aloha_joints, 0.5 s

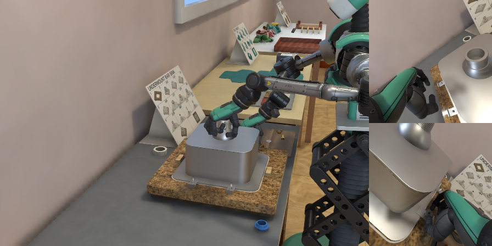R joints 65 14 -96 107 22 -84 88, 381 100 838, 0 0 -100, 98 19 0, 7, tips 18 31 107, 18 61 108, 6 45 63, -10 42 56, -22 41 51. L joints 100 103 -100 124 67 -55 34, 419 412 990, 1 0 -100, -100 -9 -1, 13, tips 17 -27 106, 17 -67 107, 7 -43 74, -9 -40 66, -21 -39 60. Torso joints 289. Base. Camera 144 1618 1513, 29 -89 -36, -95 -31 0
[1.752, 1.793, -1.740, 2.172, 1.171, -0.958, 0.588, 0.14, 0.017, -0.027, 0.106, 0.017, -0.067, 0.107, 0.007, -0.043, 0.074, -0.009, -0.040, 0.066, -0.021, -0.039, 0.060, 1.142, 0.240, -1.668, 1.864, 0.386, -1.472, 1.528, 0.07, 0.018, 0.031, 0.107, 0.018, 0.061, 0.108, 0.006, 0.045, 0.063, -0.010, 0.042, 0.056, -0.022, 0.041, 0.051, 0.289, 0.000, 0.000, 0.000]

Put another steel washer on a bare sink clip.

[1.752, 1.793, -1.740, 2.172, 1.171, -0.958, 0.588, 0.14, 0.017, -0.027, 0.107, 0.017, -0.067, 0.107, 0.007, -0.043, 0.074, -0.009, -0.040, 0.066, -0.021, -0.039, 0.060, 1.132, 0.237, -1.676, 1.850, 0.374, -1.462, 1.532, 0.00, 0.018, 0.039, 0.103, 0.019, 0.053, 0.104, 0.006, 0.045, 0.063, -0.011, 0.042, 0.057, -0.021, 0.041, 0.052, 0.289, 0.000, 0.000, 0.000]
